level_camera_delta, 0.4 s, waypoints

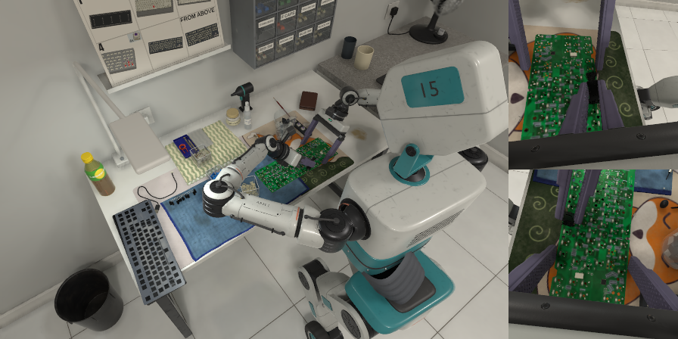R 235 1004 897, -42 86 -29, -57 0 82, 119. L 207 988 822, 69 68 26, 56 -26 -79, 16. Base. Camera 1021, -1 78 62, 100 1 0

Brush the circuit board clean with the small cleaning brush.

R499501500500500500494 L503502494499500500492 B499500500
